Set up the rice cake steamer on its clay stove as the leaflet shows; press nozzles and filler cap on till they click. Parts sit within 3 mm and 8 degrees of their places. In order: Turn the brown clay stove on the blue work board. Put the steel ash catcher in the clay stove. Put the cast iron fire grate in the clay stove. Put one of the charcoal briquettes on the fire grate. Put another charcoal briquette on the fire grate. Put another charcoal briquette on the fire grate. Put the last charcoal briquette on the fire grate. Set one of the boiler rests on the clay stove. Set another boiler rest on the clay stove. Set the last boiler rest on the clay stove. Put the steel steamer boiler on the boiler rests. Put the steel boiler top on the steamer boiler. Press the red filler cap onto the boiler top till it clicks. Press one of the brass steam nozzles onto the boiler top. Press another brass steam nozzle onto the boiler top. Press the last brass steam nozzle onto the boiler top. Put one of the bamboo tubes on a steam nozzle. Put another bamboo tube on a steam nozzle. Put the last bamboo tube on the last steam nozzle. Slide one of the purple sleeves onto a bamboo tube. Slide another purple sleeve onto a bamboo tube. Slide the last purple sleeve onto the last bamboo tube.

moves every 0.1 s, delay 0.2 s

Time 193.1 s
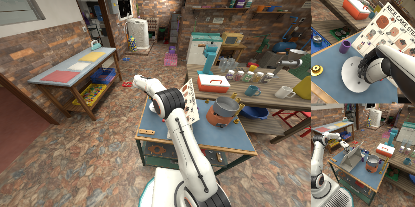C545 R508663415501600500600499503006t522551676i533581678m508577678r486558584l470558576e516566319

R524451493499501495500t501516495r499502498
R525452493499501494500
R526453493499501494500m499493497r500502499
R527455492499501495500
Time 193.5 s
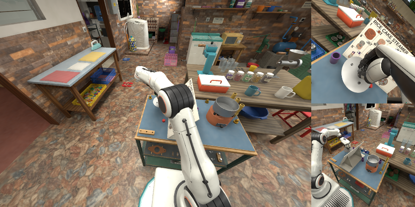C545 R519640413508600500600492502006t522551676i533581678m509576677r486560580l469559573e520558313

R530454492500501495500
R531455492500501494500
R532457492499501495500
R534459491499501496500
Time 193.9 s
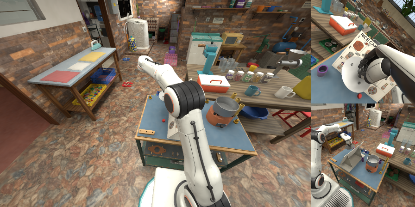C545 R530624410513599499599487501006t522551676i533581678m508576677r486561580l469559572e525552308

R538461490499501496500
R541466489
R544471488500500500500
R548476487501500502500
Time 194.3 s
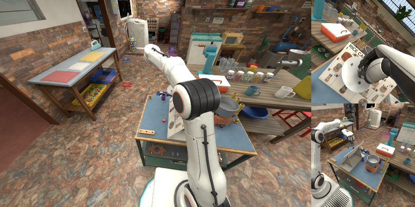C545 R545607406518598498598482500006t522551676i533581678m508576677r486561580l469559572e531547302

R550482487501500503500
R551488487500500504500
R552493486500500504500
R552498485501500504500
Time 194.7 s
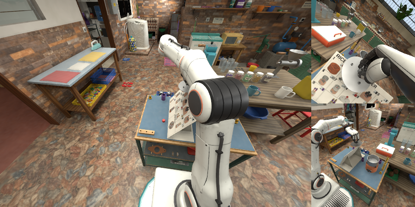C545 R566598401514599499599486501006t522551676i533581678m508576677r486561580l469559572e540541293

R553502485501500504500
R552506486501500504500
R551510486501500504500t500516495m500494498
R549514486501500503500
